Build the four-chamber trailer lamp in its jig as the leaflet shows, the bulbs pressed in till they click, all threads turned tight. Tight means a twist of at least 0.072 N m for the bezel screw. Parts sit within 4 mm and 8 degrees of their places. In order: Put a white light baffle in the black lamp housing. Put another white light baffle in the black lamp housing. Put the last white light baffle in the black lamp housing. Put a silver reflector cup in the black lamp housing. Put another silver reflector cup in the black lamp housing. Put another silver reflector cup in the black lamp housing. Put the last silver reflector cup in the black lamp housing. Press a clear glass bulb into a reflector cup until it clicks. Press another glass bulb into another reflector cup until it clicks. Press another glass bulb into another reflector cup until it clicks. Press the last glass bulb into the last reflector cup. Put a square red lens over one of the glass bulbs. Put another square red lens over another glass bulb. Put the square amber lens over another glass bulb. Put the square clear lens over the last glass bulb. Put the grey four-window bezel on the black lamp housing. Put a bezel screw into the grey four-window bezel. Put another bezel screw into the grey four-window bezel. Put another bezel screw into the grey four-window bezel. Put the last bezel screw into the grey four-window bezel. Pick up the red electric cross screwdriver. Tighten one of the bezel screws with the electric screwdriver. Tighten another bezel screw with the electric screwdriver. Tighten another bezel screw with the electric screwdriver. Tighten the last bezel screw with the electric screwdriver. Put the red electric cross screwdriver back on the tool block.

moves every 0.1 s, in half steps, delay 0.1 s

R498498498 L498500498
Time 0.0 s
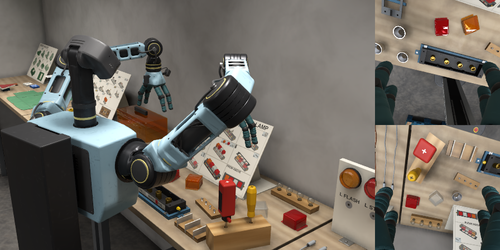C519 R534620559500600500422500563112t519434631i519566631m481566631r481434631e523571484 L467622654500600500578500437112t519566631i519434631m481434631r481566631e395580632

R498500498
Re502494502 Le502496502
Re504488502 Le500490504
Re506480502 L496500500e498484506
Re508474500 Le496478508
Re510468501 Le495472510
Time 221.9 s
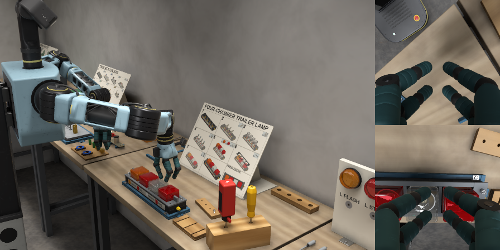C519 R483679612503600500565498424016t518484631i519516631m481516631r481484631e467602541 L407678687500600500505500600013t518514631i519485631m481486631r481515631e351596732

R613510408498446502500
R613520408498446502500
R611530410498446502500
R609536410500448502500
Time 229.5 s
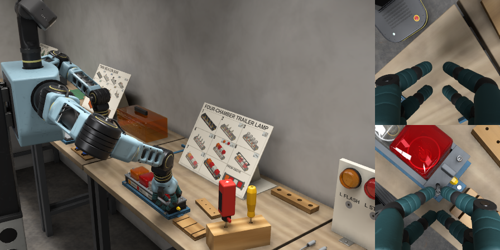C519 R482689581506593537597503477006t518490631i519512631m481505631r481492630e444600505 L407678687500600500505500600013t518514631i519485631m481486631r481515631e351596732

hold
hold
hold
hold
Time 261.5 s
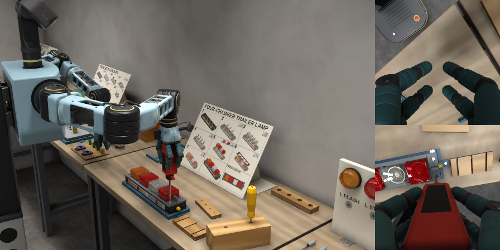C519 R484654589500600499544499410034t519474630i519524630m481526630r481475630e456595518 L407678687500600500505500600013t518514631i519485631m481486631r481515631e351595732

R498498500i501452467m501450462r501549466
Ri501452467m501450462r501549466
Ri501452467m501450462r501549466
Ri501452467m501450462r501549466
R498502500i501452467m501450462r501549466
R498506500i501452467m501450462r501549466
R498510500i501452467m501450462r501549466
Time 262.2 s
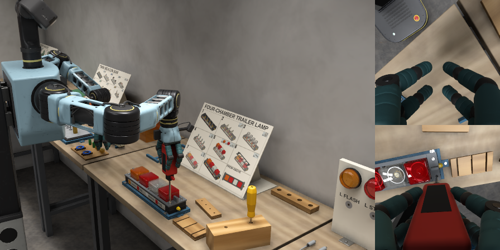C519 R484654589500600499544499410034t519474630i519524630m481526630r481475630e456595518 L407678687500600500505500600013t518514631i519485631m481486631r481515631e351595732

R498512500i501452467m501450462r501549466
Ri501452467m501450462r501549466
R498510498i501452467m501450463r501549466
Ri501452467m501450463r501549466
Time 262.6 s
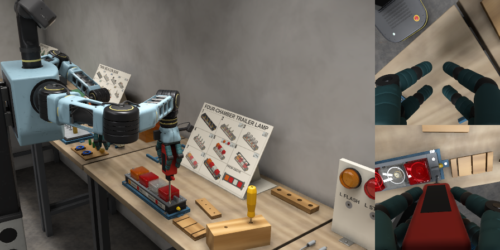C519 R484655589501600499544499410034t519474630i519524630m481526630r481475630e456595518 L407678687500600500505500600013t518514631i519485631m481486631r481515631e352595732

Ri501452467m501450463r501549466
Ri501452467m501450463r501549466
Ri501452467m501450463r501549466
R498508498i501452467m501450463r501549466
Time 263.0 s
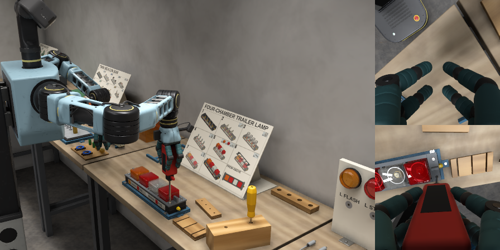C519 R484655589501600499544499410034t519474630i519524630m481526630r481475630e456595518 L407678687500600500505500600013t518514631i519485631m481486631r481515631e352595732

Ri501452467m501450463r501549466
Ri501452467m501450463r501549466
R498508498i501452467m501450463r501549466
Ri501452467m501450463r501549466
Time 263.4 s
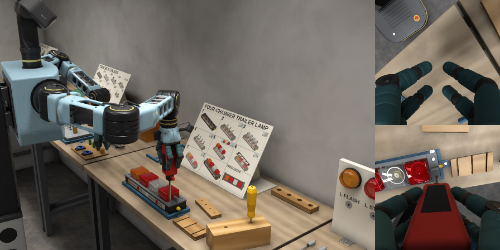C519 R484655589500600499544499410034t519474630i519524630m481526630r481475630e456595518 L407678687500600500505500600013t518514631i519485631m481486631r481515631e352595732

Ri501452467m501450463r501549466
R498510498i501452467m501450463r501549466
Ri501452467m501450463r501549466
Ri501452467m501450463r501549466
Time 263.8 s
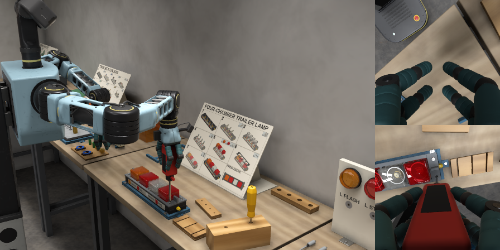C519 R484655589500600499544499410034t519474630i519524630m481526630r481475630e456595518 L407678687500600500505500600013t518514631i519485631m481486631r481515631e352595732

Ri501452467m501450463r501549466
R498508500500502500500i501452467m501450463r501549466
Ri501452467m501450463r501549466
Ri501452467m501450463r501549466
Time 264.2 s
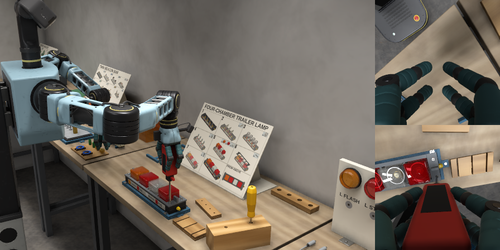C519 R484655589500600499544499410034t519474630i519524630m481526630r481475630e456595518 L407678687500600500505500600013t518514631i519485631m481486631r481515631e352595732

R498510498i501452467m501450463r501549466
Ri501452467m501450463r501549466
R496508498i501452467m501450463r501549466
Ri501452467m501450463r501549466
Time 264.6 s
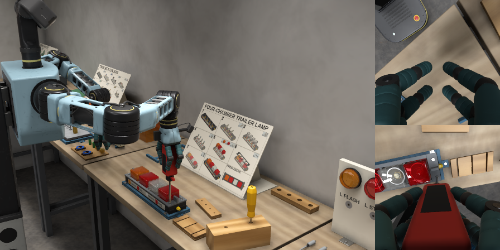C519 R484655589501600499543499410034t519474630i519524630m481526630r481475630e456595518 L407678687500600500505500600013t518514631i519485631m481486631r481515631e352595732

R498508498i501452467m501450463r501549466
Ri501452467m501450463r501549466
R498510498i501452467m501450463r501549466
Ri501452467m501450463r501549466
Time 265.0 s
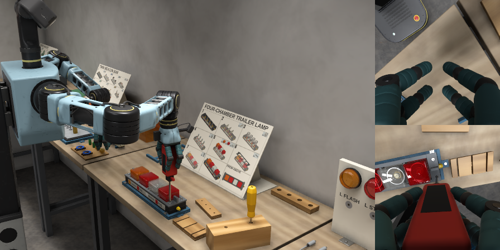C519 R484655589501600499543499410034t519474630i519524630m481526630r481475630e456595518 L407678687500600500505500600013t518514631i519485631m481486631r481515631e352595732

Ri501452467m501450463r501549466
Ri501452467m501450463r501549466
Ri501452467m501450463r501549466
Ri501452467m501450463r501549466
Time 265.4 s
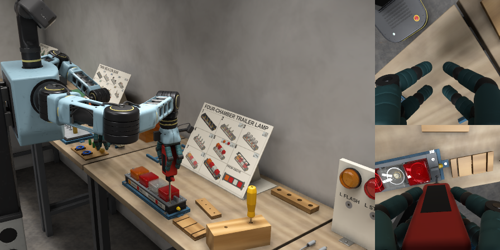C519 R484655589501600499543499410034t519474630i519524630m481526630r481475630e456595518 L407678687500600500505500600013t518514631i519485631m481486631r481515631e352595732

Ri501452467m501450463r501549466
Ri501452467m501450463r501549466
R498508498i501452467m501450463r501549466
Ri501452467m501450463r501548466
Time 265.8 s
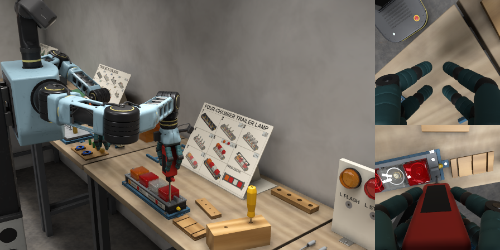C519 R484656589501600499544499410034t519474630i519524630m481526630r481475630e456595518 L407678687500600500505500600013t518514631i519485631m481486631r481515631e352595732

Ri501452467m501450463r501548466
Ri501452467m501450463r501548466
R498510498i502452467m501450463r501548466
Ri502452467m501450463r501548466
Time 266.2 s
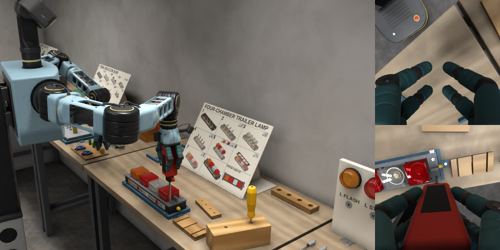C519 R484656589501600499544499410034t519474630i519524630m481526630r481475630e456595518 L407678687500600500505500600013t518514631i519485631m481486631r481515631e352595732

Ri502452467m501449463r501548467
R498510500500504500500i502452467m501449463r501548467
Ri502453467m501449462r502547467
Ri502453467m501449462r502547467
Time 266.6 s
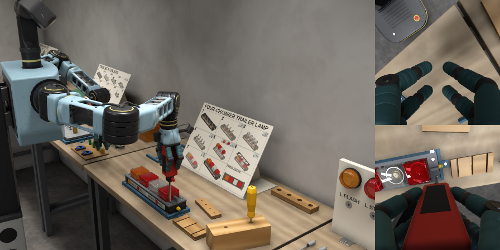C519 R484656588501600499545499411034t518474630i519523630m481526630r481476630e456595518 L407678687500600500505500600013t518514631i519485631m481486631r481515631e352595732

R498508500i502453467m501449462r502547467
Ri502453467m501449462r501547467
R498510500i502453467m501449462r501547467
Ri502453467m501449462r501547467
Ri502453467m501449462r501547467
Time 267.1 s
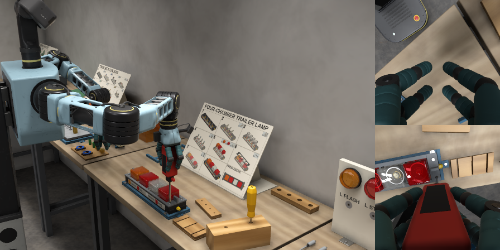C519 R484656589501600499545499411034t518474630i519524630m481526630r481476630e456595518 L407678687500600500505500600013t518514631i519485631m481486631r481515631e352595732

Ri501453467m501449462r501547467
R498508498i501453467m501449462r501547467
Ri501453467m501449462r501547467
R498510498i501453467m501449463r501547467
Ri501453467m501449463r501547467
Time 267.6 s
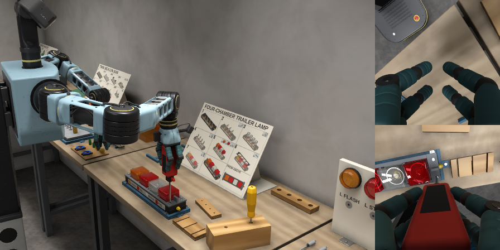C519 R484656589501600499544499410034t518474630i519524630m481526630r481476630e456595518 L407678687500600500505500600013t518514631i519485631m481486631r481515631e352595732

Ri501453467m501449463r501547468
R498510498500504502500i501453467m501449463r501547468
Ri501453467m501449462r501547467
Ri501453467m501449462r501547467
Ri501453467m501449463r501547468
Ri501453467m501449463r501547468
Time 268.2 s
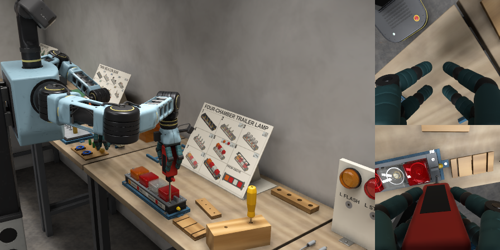C519 R484656589500600499544499410034t518474630i519524630m481526630r481476630e457595518 L407678687500600500505500600013t518514631i519485631m481486631r481515631e352595732

Ri501453467m501449463r501548468
Ri501453467m501449463r501548468
Ri501453467m501449463r501548467
Ri501453467m501449463r501548467
R498506498500492500500i501453467m501449463r501548467
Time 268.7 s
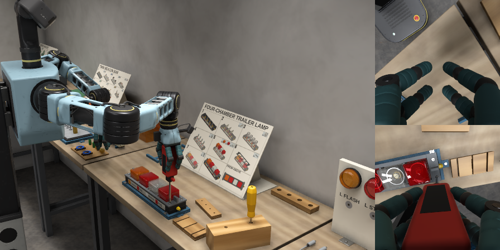C519 R484656589500600499543499410034t518474630i519524630m481526630r481476630e457595518 L407678687500600500505500600013t518514631i519485631m481486631r481515631e352595732

R498498498500482500500i501453467m501449463r501548467
R498482498500480500500i501452467m501449463r501548467
R502464500i501452467m501449463r501548467
R519454513i501452467m501449463r501548467
